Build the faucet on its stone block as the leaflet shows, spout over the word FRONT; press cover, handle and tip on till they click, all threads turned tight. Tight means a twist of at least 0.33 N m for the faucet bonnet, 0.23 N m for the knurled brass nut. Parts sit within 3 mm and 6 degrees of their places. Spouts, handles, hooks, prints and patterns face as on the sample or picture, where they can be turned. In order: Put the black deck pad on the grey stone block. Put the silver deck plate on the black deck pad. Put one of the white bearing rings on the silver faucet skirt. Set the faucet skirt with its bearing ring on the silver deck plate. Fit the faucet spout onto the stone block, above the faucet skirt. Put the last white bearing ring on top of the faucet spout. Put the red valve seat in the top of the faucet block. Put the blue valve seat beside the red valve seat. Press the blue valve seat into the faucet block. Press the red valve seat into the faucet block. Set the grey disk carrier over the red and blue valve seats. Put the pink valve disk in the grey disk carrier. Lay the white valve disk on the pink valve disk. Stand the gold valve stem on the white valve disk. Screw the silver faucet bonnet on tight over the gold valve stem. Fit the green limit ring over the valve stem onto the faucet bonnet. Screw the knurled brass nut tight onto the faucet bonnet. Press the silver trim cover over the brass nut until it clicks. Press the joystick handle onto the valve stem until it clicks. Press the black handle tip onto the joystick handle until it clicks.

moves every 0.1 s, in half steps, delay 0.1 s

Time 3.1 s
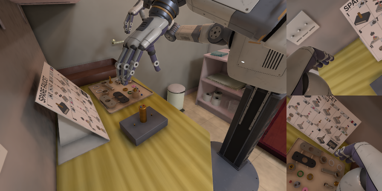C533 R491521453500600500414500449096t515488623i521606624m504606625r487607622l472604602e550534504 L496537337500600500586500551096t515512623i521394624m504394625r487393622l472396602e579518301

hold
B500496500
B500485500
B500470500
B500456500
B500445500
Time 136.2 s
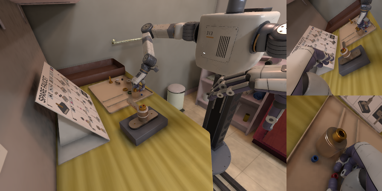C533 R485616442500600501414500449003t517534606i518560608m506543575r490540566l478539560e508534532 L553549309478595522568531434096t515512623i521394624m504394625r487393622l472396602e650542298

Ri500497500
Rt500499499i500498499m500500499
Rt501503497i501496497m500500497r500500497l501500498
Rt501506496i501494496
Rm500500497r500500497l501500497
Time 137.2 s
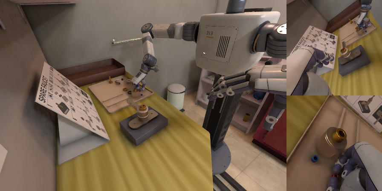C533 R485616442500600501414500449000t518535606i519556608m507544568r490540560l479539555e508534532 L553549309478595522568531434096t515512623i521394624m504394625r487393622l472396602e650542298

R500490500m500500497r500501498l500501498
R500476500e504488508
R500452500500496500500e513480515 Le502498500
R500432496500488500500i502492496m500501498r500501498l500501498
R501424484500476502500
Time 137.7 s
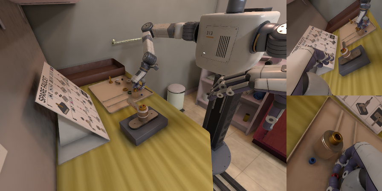C533 R485612442500600500414500448000t518535606i518557608m507544565r490541558l479540553e509532533 L553549309478595522568531434096t515512623i521394624m504394625r487393622l472396602e650541298

R505424468500466502500
R508440446500458502500r499502499l500501500
R509454430500456502500
R509470418500456502500
R511476415500458504500e453472436
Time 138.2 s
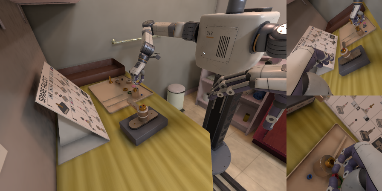C533 R487595432498600500434499425000t518535606i520556608m507545563r490543556l478542551e506527530 L553549309478595522568531434096t515512623i521394624m504394625r487393622l472396602e650541298

R512480413498458504500e455472434
R512480415498456502500e459470430
R512482415498456502500e463474429 Le498506500
R510482415498458502500e465474427
R511484415498458502500e469476425
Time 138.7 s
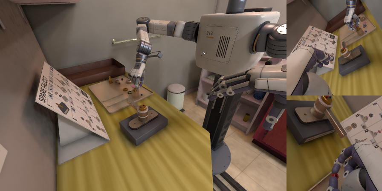C533 R489591411495600499465497406000t518535606i520556608m507545563r490543556l478542551e496520513 L553549309477595522568531434096t515512623i521394624m504394625r487393622l472396602e650542298

R510482415498458502500e473476423
R512482415496456502500e477480421
R512480413496458502500
R510482415496458502500
R510482415498456502500
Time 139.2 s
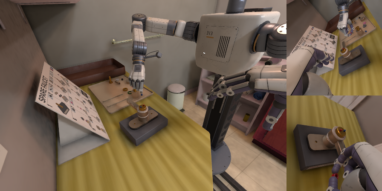C533 R492587393495600496496495400000t518535606i520556608m507545563r490543556l478542551e491516498 L553549309478595522568531434096t515512623i521394624m504394625r487393622l472396602e650542298

R511482415498456502500
R510482413496456502500
R511484415496458502500
R511488417496458502500
R509500434498466500500e499534426
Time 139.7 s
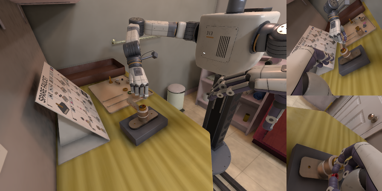C533 R494582372496600492531494405000t518535606i520556608m507545563r490543556l478542551e488521478 L553549309478595522568531434096t515512623i521394624m504394625r487393622l472396602e650542298

R506514454498476500500e502526446
R503516476498486500500
hold
hold
hold
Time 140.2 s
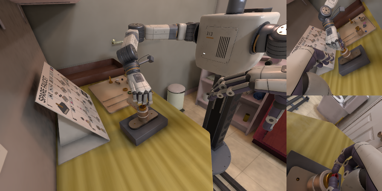C533 R496584361497599490548492413000t518535606i520556608m507545563r490543556l478542551e488527467 L553549309478595522568531434096t515512623i521394624m504394625r487393622l472396602e650542298

hold
R500500502498500504500
R500500504495500512500
R500500504493500514500
R500502502
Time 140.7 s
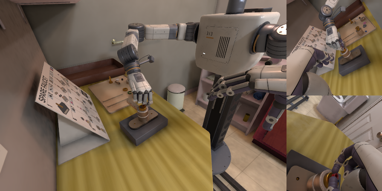C533 R496584362494599488548493413000t518535606i520556608m507545563r490543556l478542551e488526468 L553549309478595522568531434096t515512623i521394624m504394625r487393622l472396602e650542298

R500508500
R500512500
R500512500
R500512500
R500514500
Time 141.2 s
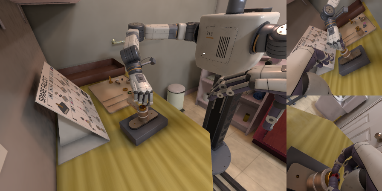C533 R495585362490599486548492413000t518535606i520556608m507545563r490543556l478542551e488526469 L553549309478595522568531434096t515512623i521394624m504394625r487393622l472396602e650542298

R500500500500500500500t502507497i500492495
hold
hold
Rt499504498i501495498
Rt499504498m500501500
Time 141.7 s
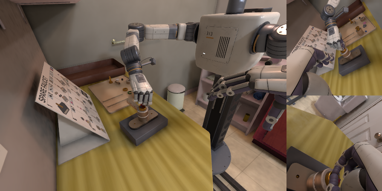C533 R495585362490598486548492413000t519540604i520551605m507544563r490543556l478542551e488526469 L553549309478595522568531434096t515512623i521394624m504394625r487393622l472396602e650542298

R500500500
Rt500505498i501495498
R500500500t499503500i500498500m500501498r500501499l500500499
R500496500t499500501i499500501m500499500r500501500
Rm500499502r500499502l501499501
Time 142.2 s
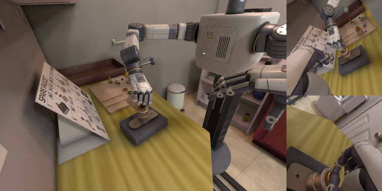C533 R495585362490599486548492413000t518540605i520551607m507546562r490544555l478542551e488526469 L553549309478595522568531434096t515512623i521394624m504394625r487393622l472396602e650542298

R500496500i500499500m500499504r500498503l501499503
Rt500502499m500499504r500498503l501499503
Rr500499503l501499502
Ri500498499m500500502
R500494502l501500501
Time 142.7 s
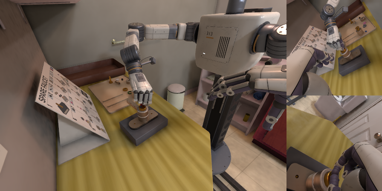C533 R495585362490598486548492413000t518539606i519552608m507544566r490541559l479540554e488526469 L553549309478595522568531434096t515512623i521394624m504394625r487393622l472396602e650542298

R500476504502496500500t500498500i500503500m500500502r500500502l500500502
R498464510502490500500t500494501i499509500m499501504r500501503
R497470524502476500500t500492501i499511500m499501504r500500504
R496488536502466498500m500501503r500500502l500500502
R496502544504458496500m500500502r500500502
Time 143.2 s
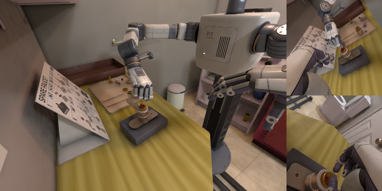C533 R495579365491599486557493418005t518533606i518561607m506545571r490542563l478540556e488525470 L553549309477595522568531434096t515512623i521394624m504394625r487393622l472396602e650542298

R496506544504456496500r500500502l500500502e498522504
R496508542504456498500m500499501r500499501e500514502 Le500500500
R496508542504458498500m500499501r500499501
R496512542506458500500l500499501
R496510542506458500500m500500501
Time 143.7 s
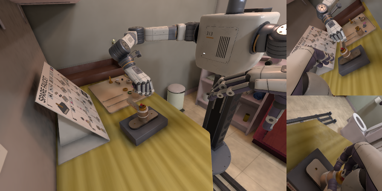C533 R495581375498599487581494442008t518531607i518563608m506544573r490541565l478540558e487531472 L553549309478595522568531434096t515512623i521394624m504394625r487393622l472396602e650542298

R496512542506456500500m500500501
R496510542506456500500l501500501
R496508542506456500500e502502490
R498510542506458500500e499498486
R498512542506458500500e502500492
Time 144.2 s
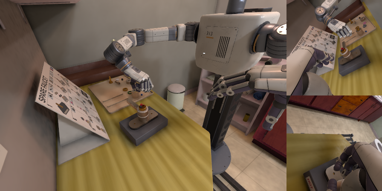C533 R494583387503600491597496478008t518531607i518563608m506544574r490541566l479539560e487533470 L553549309477595522568531434096t515512623i521394624m504394625r487393622l472396602e650542298

R498512542506456500500e502500492
R496508540504456500500
R495510536504462502500
R499506522502476502500
R500502510
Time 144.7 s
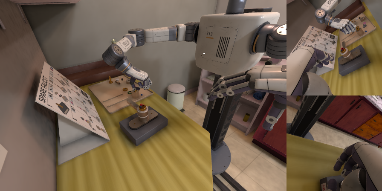C533 R493586395504600495600496508008t518531607i518563608m506544574r490541566l479539560e487533469 L553549309478595522568531434096t515512623i521394624m504394625r487393622l472396602e650542298

hold
hold
R500496488502516496500t500501500i500499500
R499492476502530494500t500502499i500498500l500500499
R497490470502540492500t500500499i499500500l500499500
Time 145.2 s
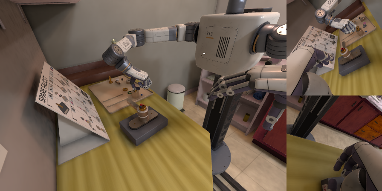C533 R493585395505600496600495504007t518531607i518563608m506544574r490541566l479539560e487533469 L553549309477595522568531434096t515512623i521394624m504394625r487393622l472396602e650542298

R497492470500542492500t500503499i500498499m500500499l500500499e498500506
R497492470500542492500t500500501i500499500m500500501l500500501
R499492470500542492500m500500501l501500500
R499490470498542492500t500499500
R499492470498540492500
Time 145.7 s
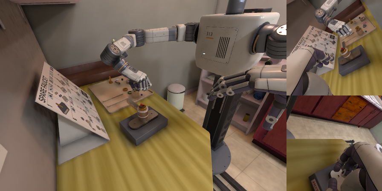C533 R493583387510599494594488468005t518532607i518561608m506544575r490541566l479539560e487534471 L553549309477595522568531434096t515512623i521394624m504394625r487393622l472396602e650543298

R499492470496540492500
R499492472496540492500e499500520
R499490472496542492500e499496524
R499490472496542492500e499494522
R501492472496540494500
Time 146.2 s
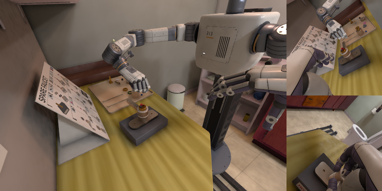C533 R493581380513598488579482441006t518532606i518561608m506544575r490541566l479539559e487535474 L553549309477595522568531434096t515512623i521394624m504394625r487393622l472396602e650542298

R499492470494540494500
R499492470494540494500
R499492470494542494500
R499492472494542494500
R501492472492542496500e499480518
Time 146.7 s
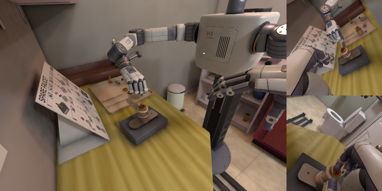C533 R492579373513597479554476420006t518532606i518561608m506544575r490541566l479539559e487534479 L553549309478595522568531434096t515512623i521394624m504394625r487393622l472396602e650542298

R501494472492542496500
R501494472492540496500
R501494470492540496500
R501496470492540498500
R503506476494534498500
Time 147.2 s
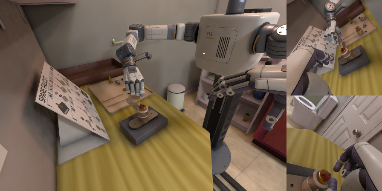C533 R492578366507595470524469408006t518532606i518561608m506544575r490541566l479539559e487529482 L553549309477595522568531434096t515512623i521394624m504394625r487393622l472396602e650543298

R503514482494526498500
R500522490e501474488
R498522496
R498516500
hold
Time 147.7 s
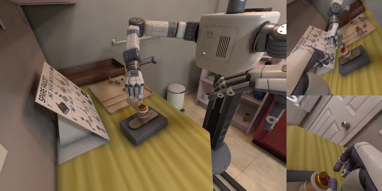C533 R492581362503594466510466407006t518532606i518561608m506544575r490541566l479539559e488521479 L553549309478595522568531434096t515512623i521394624m504394625r487393622l472396602e650542298

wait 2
R500506500
R500514498
R500518498
R500516498
R500512500
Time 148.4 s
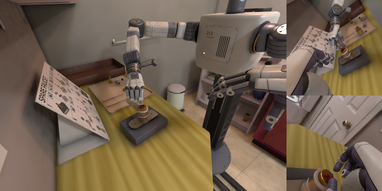C533 R492584362503594466510466407006t518532606i518561608m506544575r490541566l479539559e488522479 L553549309478595522568531434096t515512623i521394624m504394625r487393622l472396602e650542298

R500510500
R500506500
hold
hold
R500502500500500498500
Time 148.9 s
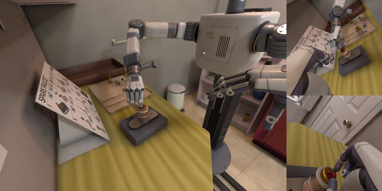C533 R492586362503594466510466406006t518532606i518561608m506544575r490541566l479539559e487524478 L553549309477595522568531434096t515512623i521394624m504394625r487393622l472396602e650542298

hold
hold
hold
Rt500505500i501495500
hold
hold
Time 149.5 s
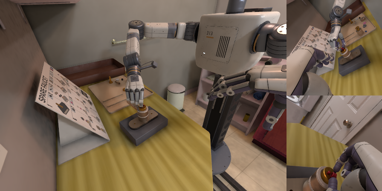C533 R492586362504594466510466407002t518535606i518559608m506544575r490541566l479539559e487524479 L553549309477595522568531434096t515512623i521394624m504394625r487393622l472396602e650542298

Ri500498500
Rt500499499i500498499m500500499
Rt500501498i500496498m500500497r500500497l500500498
R500502500t500502498l500500497
Rt501504498i501495498m500500497r500500497
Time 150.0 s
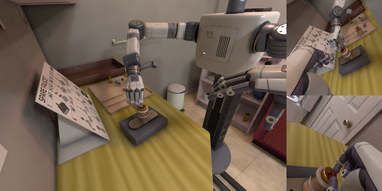C533 R492586362504594466510466407000t518535606i519557607m506544573r490541564l479539558e487524479 L553549309477595522568531434096t515512623i521394624m504394625r487393622l472396602e650542298

Rm500500497r500500497l501500497
Rm500500497r500500497
Rt500504498m500500497r500500497l501501498
R500500500m500500497r500500497l500500498
R500496500
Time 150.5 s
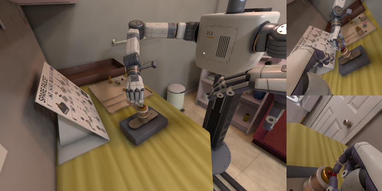C533 R492586362504594466510466407000t518535606i519556607m506544568r490540560l479540554e487524479 L553549309477595522568531434096t515512623i521394624m504394625r487393622l472396602e650542298

R500494500m500500497r500501498l500501498
R500494500
Rm500500497r500501498
hold
Rm500501498r499501499l500501499
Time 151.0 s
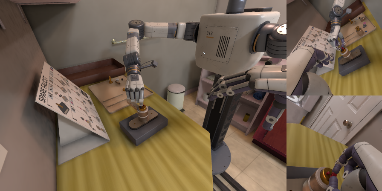C533 R492585362504594466510466407000t518535606i519556608m506544563r490542556l479541551e487524479 L553549309477595522568531434096t515512623i521394624m504394625r487393622l472396602e650542298

hold
R500494500
R500484500
R502480500500502504500
R502488500500502510500
R504496498503502516500
R506500500503502518500e511442478
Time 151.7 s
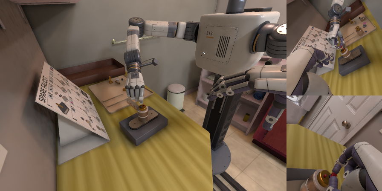C533 R492582362501594466510466406000t518535606i519556608m506545562r490542556l478541551e488519478 L553549309478595522568531434096t515512623i521394624m504394625r487393622l472396602e650542298

R506500500503502522500e502492498
R504500502501504528500
R500500500501506534500
R500498500502508538500
R504498498502508542500
